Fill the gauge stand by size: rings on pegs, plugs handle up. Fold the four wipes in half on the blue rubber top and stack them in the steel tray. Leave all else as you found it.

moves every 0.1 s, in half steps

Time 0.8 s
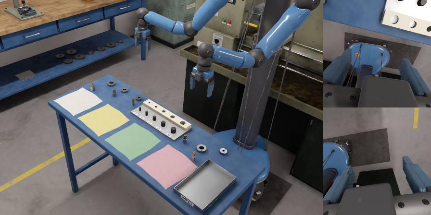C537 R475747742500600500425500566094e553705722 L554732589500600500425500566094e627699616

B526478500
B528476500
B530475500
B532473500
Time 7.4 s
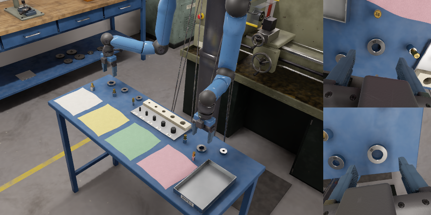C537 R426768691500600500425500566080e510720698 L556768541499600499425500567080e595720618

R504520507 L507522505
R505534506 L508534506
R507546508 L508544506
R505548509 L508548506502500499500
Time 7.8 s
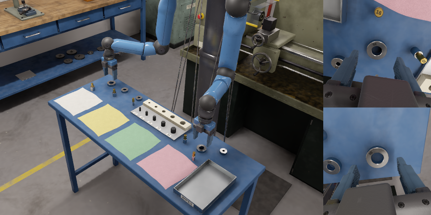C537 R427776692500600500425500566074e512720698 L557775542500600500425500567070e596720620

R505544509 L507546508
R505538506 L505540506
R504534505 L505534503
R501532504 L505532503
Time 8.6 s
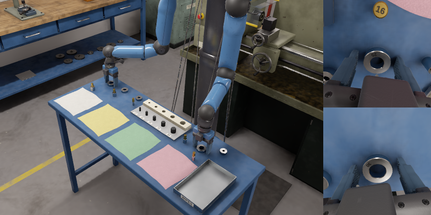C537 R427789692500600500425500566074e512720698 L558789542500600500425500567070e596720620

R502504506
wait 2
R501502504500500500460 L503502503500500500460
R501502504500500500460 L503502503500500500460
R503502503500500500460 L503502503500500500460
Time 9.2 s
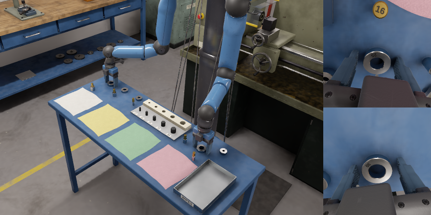C537 R427789692500600500425500566074e512720698 L558789542500600500425500567070e596720620

hold
R501500504500500500460 L504502502498500501460
R501500504498500501490 L504502502498500501490
R501500504498500501490 L504502502500500500490
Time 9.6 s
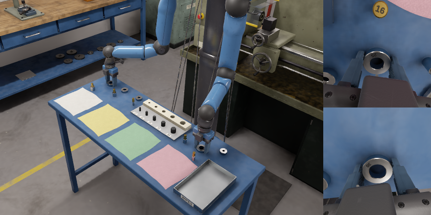C537 R427789692499600500425500566054e512720698 L558789542500600500425500567050e596720620

R504500505500500500490 L503502503500500500490
hold
hold
R501502504
hold
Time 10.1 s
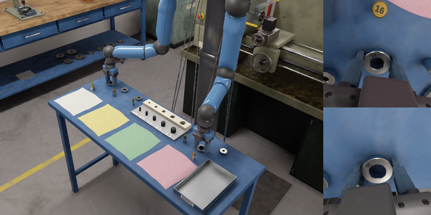C537 R427789692500600500425500566054e512720698 L557789543500600500425500567050e596720620

hold
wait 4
R501492504 L503494503
R501482504 L503482503
R503466503 L504466502
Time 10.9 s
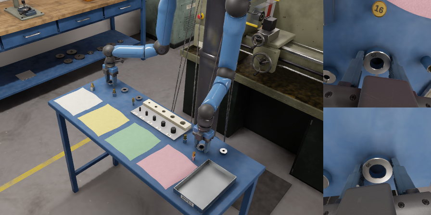C537 R427787692499600500425499566054e512720698 L557787543500600500425500567050e596720620

R503450503 L504452502
R503440503 L503444503
R504440502 L498442507
R511446491499500498500 L485448516501500502500
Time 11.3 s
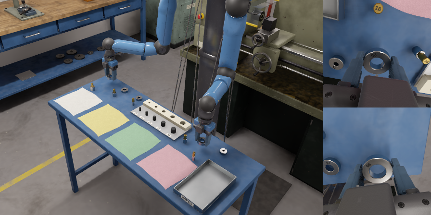C537 R428774692499600500425499566054e513720698 L557775543500600500425500567050e596720621

R520452477 L471456525
R533468458 L459474538
R544486443 L450492546
R548496437 L447500549
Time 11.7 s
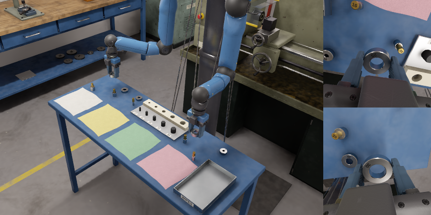C537 R434767682500600500425500566054e518720698 L548768550500600500425500567050e596720622

R550500435 L446504550
R550502435 L446504550
R550504435 L446504550
R547502435 L444504551
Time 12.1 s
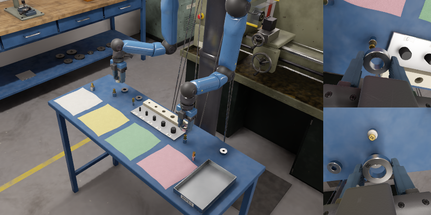C537 R445766667500600500425499566054e524720700 L535768561500600500425500567050e596720623

R548504434 L444504551
R550502433 L444502549
R550502433 L444502549
R550504433 L446502550
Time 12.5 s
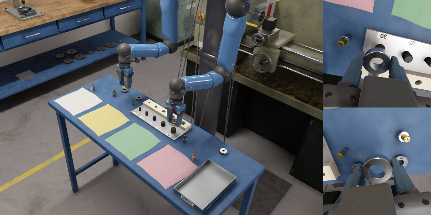C537 R455766652500600500425499566054e525720702 L522769571500600500425500567050e592720621

R551504434 L446502550
R550502433 L450504546
R550502433 L458502540
R550502433 L471500528
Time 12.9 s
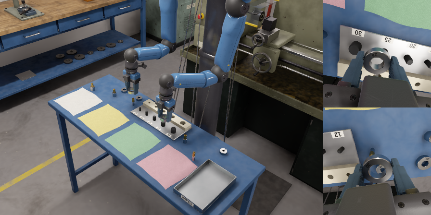C537 R466766637500600500425500566054e522720702 L510769581500600500425500567049e587719620

R550502433 L485502519
R545504439 L494502511
R538502449
R526502466 L503500503
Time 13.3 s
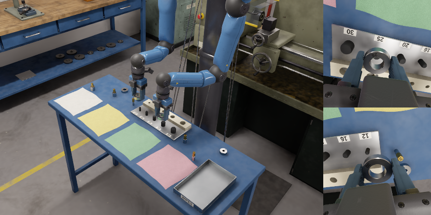C537 R475766623500600500425500566054e519720698 L507769583500600500425500567049e585719620

R517500480
R510502494
hold
hold
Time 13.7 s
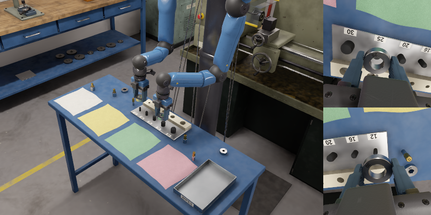C537 R477766620500600500425500566054e518720697 L507769582500600500425499567049e585719620

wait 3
R504502502
hold
R504500502
R504500502
hold
R504502502
L502504506
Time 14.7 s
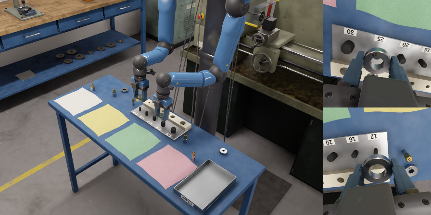C537 R477766620500600500425500566054e518720696 L508769582500600500425499567049e585719620

L505510509
L509518513
L512524516
L512526516
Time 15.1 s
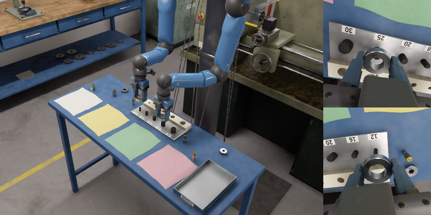C537 R477766620500600500425500566054e518720696 L509773584500600500425500567049e587719621

L510524515
L508522512499500498500
L504518507
L502514506
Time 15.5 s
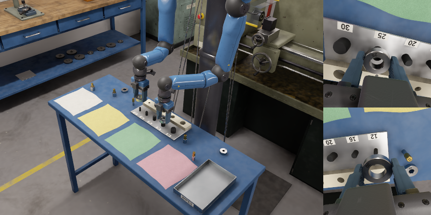C537 R477766620500600500425500566054e518720696 L510777586500600500425500567049e589720622

L501514504
L501514504
L503512503
L504508505
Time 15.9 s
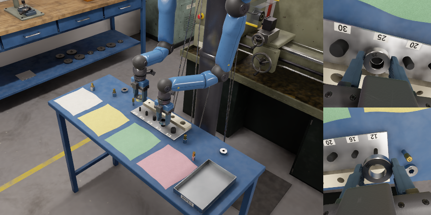C537 R477766620500600500425500566054e518720696 L510780586500600500425500567049e589720622

hold
L501502504
hold
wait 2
L503506503
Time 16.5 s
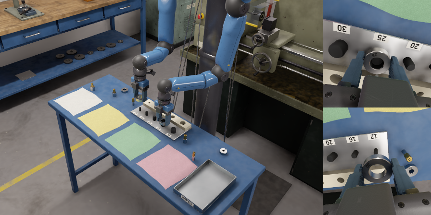C537 R477766620500600500425500566054e518720696 L510781586500600500425500567049e589720622

L503512503
L503514503
L501516504
L501516504
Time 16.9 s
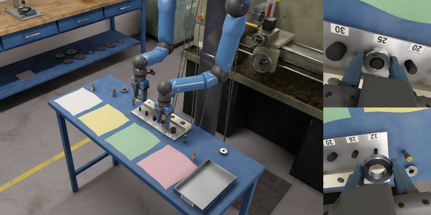C537 R477766620500600500425500566054e518720696 L510784586500600500425500567049e589720622

L504512505
L504506505
L501504504500500500511
hold
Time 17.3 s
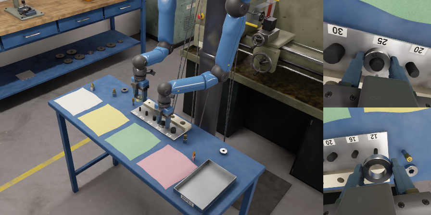C537 R477766620500600500425500566054e518720696 L510786586500600500425500567049e589720622

hold
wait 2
L503502503
hold
hold
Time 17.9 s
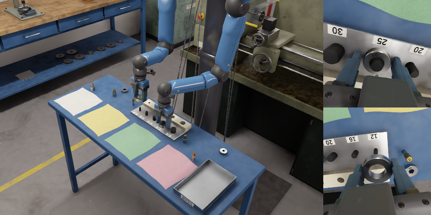C537 R477766620500600500425500566054e518720696 L510786586500600500425500567060e589720622

L503494503
L503482503
L503464503
L504452505
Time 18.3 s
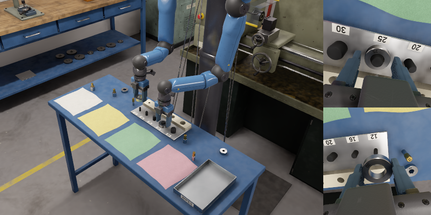C537 R477766620500600500425500566054e518720696 L510781586500600500425500567060e589720622

L510446499498500501500
L520448493
L541466477
L562486462
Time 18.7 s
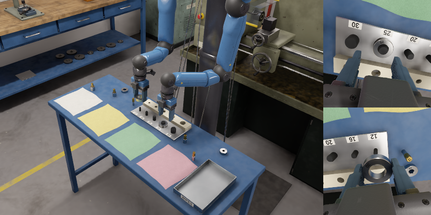C537 R477766620500600500425500566054e518720696 L515770583500600499425500567060e592720623

L574498454
L580502452
R509502495 L580504452
R516502488 L580506452
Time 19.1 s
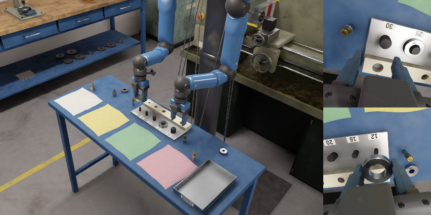C537 R478766620500600500425500566054e518720696 L531769572499600500425500567060e600720626

R526502475 L580506452
R537502463 L580504449
R544504453 L580504449
R549504447 L582506447
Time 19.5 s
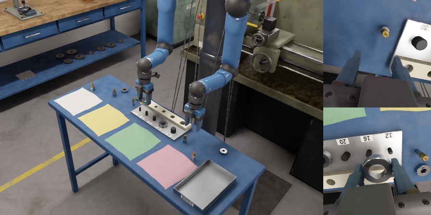C537 R485767612500600500425500566054e516720692 L549769561499600500425500567060e602720630

R551504445 L582506447
R551502445 L580506449
R551502445 L580504449
R552502447 L582504447
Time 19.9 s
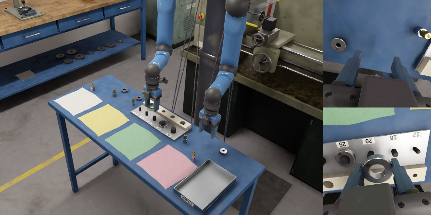C537 R495767599500600500425500566054e516719682 L566770550499600500425500567060e600720629

R552504447 L579506450
R551504445 L573510455
R551502445 L558520466
R549502447 L541526474
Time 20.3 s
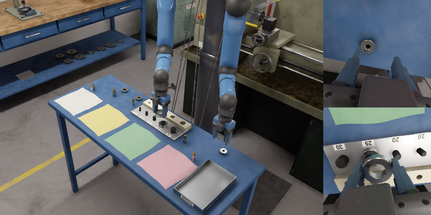C537 R506768586500600500425500566054e517716672 L581772540499600500425500567060e599720625

R550502448 L527532485
R550500448 L516536491
R544500453 L509538498
R540500460 L507540502
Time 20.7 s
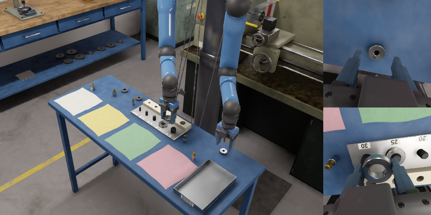C537 R516769574500600500425500566054e520712660 L584779537500600500425500567060e599720623

R530500474 L505540503
R517500486 L504538505
R509500495 L503530503
L503522503
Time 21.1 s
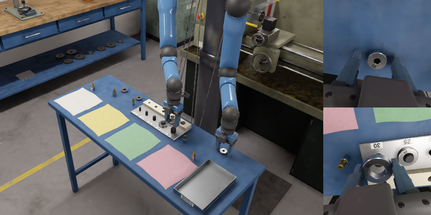C537 R521769570500600500425500566054e521710656 L584787537500600500425500567060e599720622

L503512503
hold
hold
L504502502501500502460
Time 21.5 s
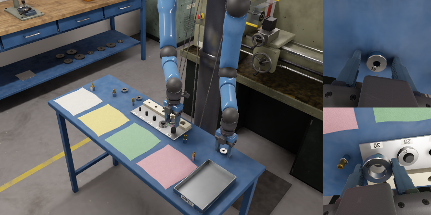C537 R521769570500600500425500566054e521710656 L584789537500600500425500567060e599720622

L504502502501500502460
L504502502500500500460
hold
L504502505500500500460
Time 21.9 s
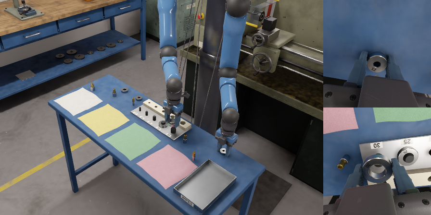C537 R521769570500600500425500566054e521710656 L584789537500600500425500567036e598720622

L504500505500500500462
hold
hold
L504502502
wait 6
R503498503
hold
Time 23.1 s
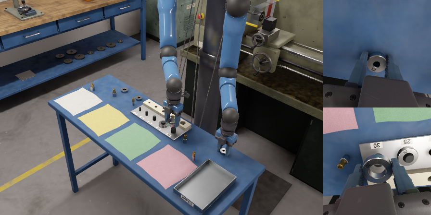C537 R520769570500600500425500566054e521710656 L584789537500600500425500567036e598720622

hold
hold
R505506506
R509514511
R512522514
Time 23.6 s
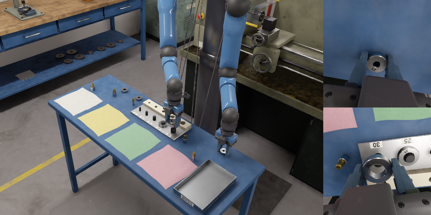C537 R521771571500600500425500566054e521710656 L584789537500600500425500567036e598720622

R512526514501502502500
R511524512
R511522512500500500500
R508518509
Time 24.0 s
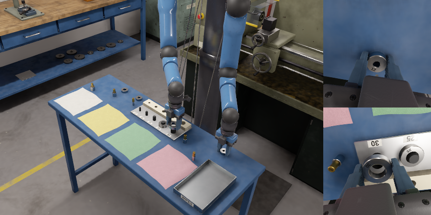C537 R523777573500600500426500567054e522711658 L584789537500600500425500567036e598720622

R505514506
R504512505
R503512503
R503514503
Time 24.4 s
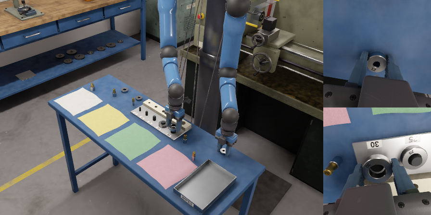C537 R523780573500600500426500567054e522711658 L584789537500600500425500567036e598720622

R504514505
R504512505
R504512505
R503512503
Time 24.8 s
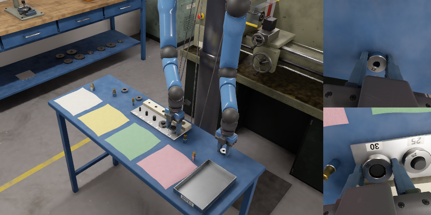C537 R523783573500600500426500567054e522711658 L584789537500600500425500567036e598720622

R503512503
R504512505
R504510505
hold
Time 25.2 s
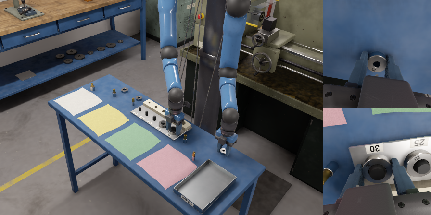C537 R523786573500600500426500567054e522711657 L584789537500600500425500567036e598720622

R504502505500500500510
hold
hold
hold
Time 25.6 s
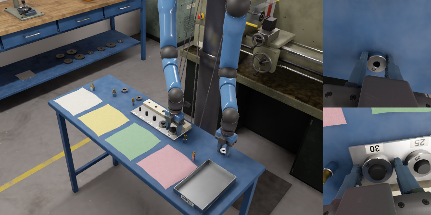C537 R523786573500600500426500567064e522711657 L584789537500600500425500567036e598720622

hold
hold
R501490504 L503492503
R501478504 L503480503
R503464503 L504462502
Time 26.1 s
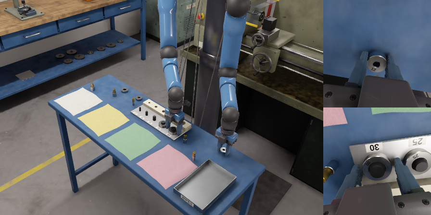C537 R523783573500600500426500567064e522711658 L584787537500600500425500567036e599720622

R503450503 L503448503
R498444510 L500442506
R490448522 L492442512
R474464544 L476452524
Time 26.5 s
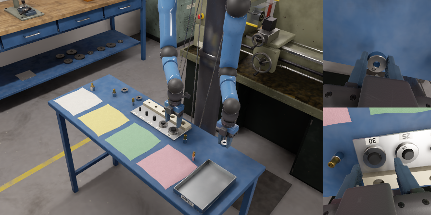C537 R522771575500600500426500567064e521712661 L583774538500600500425500567036e599720623

R457482564 L458466537
R449498576 L443482547
R448504580 L435496554
R449504582 L432504556
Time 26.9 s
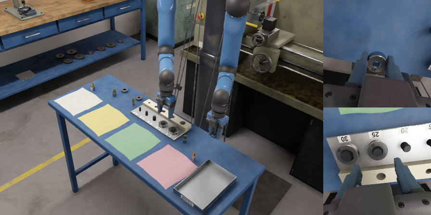C537 R510769590500600500426500567064e518717675 L571769547500600500425501567036e600720629

R451504580 L435506556
R449504579 L434504555
R449504579 L434504555
R449504579 L432504556
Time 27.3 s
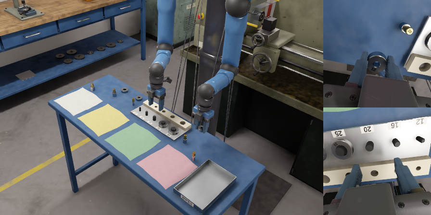C537 R498769607500600500426500567064e517720691 L555769559500600500425501567036e603720632

R449504579 L431504555
R448504580 L431504555
R449504579 L432504556
R449504579 L432504556
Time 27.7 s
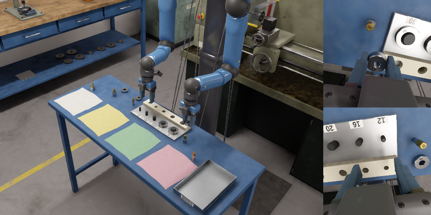C537 R486769624500600500426500567064e521720703 L540769571500600500425501567036e603720630

R449504579 L431504555
R449504579 L431504555
R448506580 L430502556
R448506580 L430502556
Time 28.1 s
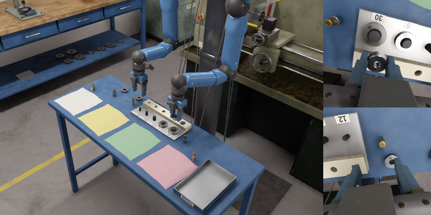C537 R474769641500600500426500567064e528719709 L524770582500600500425500567036e599720626

R446504581 L430502556
R445504580 L430502556
R445506580 L431502555
R446508579 L431502555
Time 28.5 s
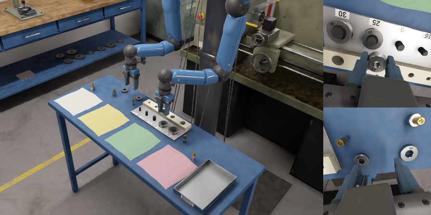C537 R461770658500600500426500567064e533719707 L508770594500600500425500567036e589720623

R450510573 L431502558
R459518560 L432502556
R472526543 L432502556
R482534529 L432502556
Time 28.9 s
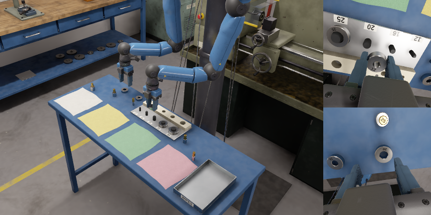C537 R452773670500600500426500567064e533719703 L492770605500600500425500566036e576717623

R490536519 L434500555
R495538512 L441500548
R498540507 L452500542
R501540504 L468500530
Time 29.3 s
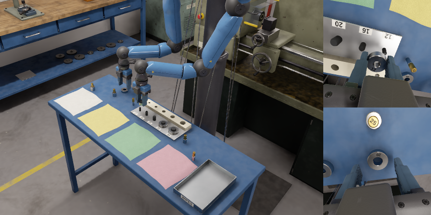C537 R451781673500600500426500567064e532719702 L478770616500600500425500566036e563713625

R503540503 L483500520
R504534505 L494500511
R504524505
hold
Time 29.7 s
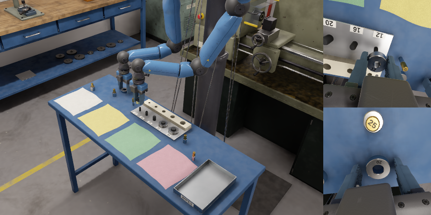C537 R451788673500600501426499567064e532719702 L476770618500600500425500566036e561712625

R501504504
R501502504500500500460
R501504504500500500460
R501502504500500500460
hold
